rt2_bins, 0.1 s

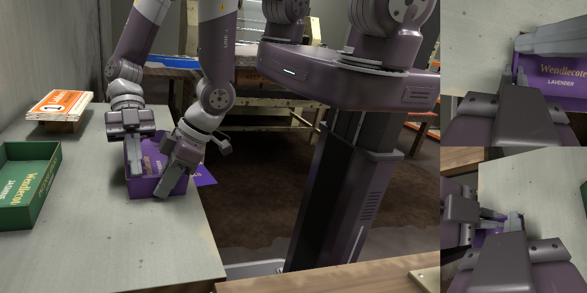R 467 116 60, -11 70 -71, 99 8 -7, 0. L 418 124 20, 41 0 -91, 1 -100 1, 12. Base. Camera 472 639 357, -28 -87 -41, -96 26 11

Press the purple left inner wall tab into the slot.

0 127 128 128 128 128 128 255 128 128 128 128 128 128 235 128 128 128
